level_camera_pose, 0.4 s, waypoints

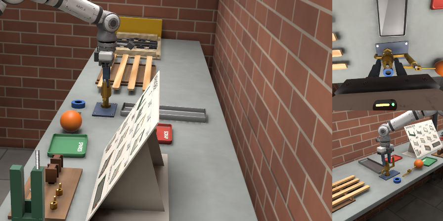R -186 529 1778, 0 100 0, 0 0 -100, 38. Camera 636, 2 33 94, 100 -7 0
R453632695500600500500500400038

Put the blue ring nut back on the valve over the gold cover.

R450626695500600500500500400064
